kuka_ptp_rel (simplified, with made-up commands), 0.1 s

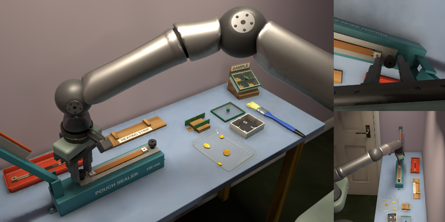R joints -17 68 50 68 -53 62 -134, 547 444 84, 6 5 -100, -38 93 2, 31. Torso joints 472. Camera -42 614 685, 66 -48 -58, -58 -81 1

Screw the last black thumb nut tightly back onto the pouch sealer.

PTP_REL {A1 0.19, A2 -0.22, A3 0.08, A4 0.59, A5 -0.41, A6 -0.40, A7 -1.53}
GRIP(11.0)
